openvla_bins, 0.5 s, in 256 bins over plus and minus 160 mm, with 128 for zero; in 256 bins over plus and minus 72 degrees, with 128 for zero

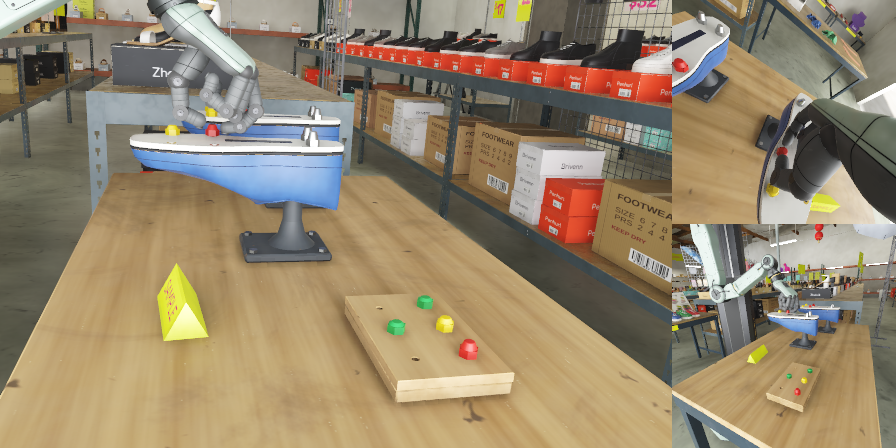R -171 -125 846, -21 94 27, 98 19 11, 9, tips 23 37 128, 25 75 131, 8 53 77, -13 51 68. Base. Camera 297, 6 -96 -29

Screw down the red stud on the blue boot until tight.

130 127 129 132 61 108 20 127 128 128 127 128 128 128 128 136 128 126 134 128 128 128
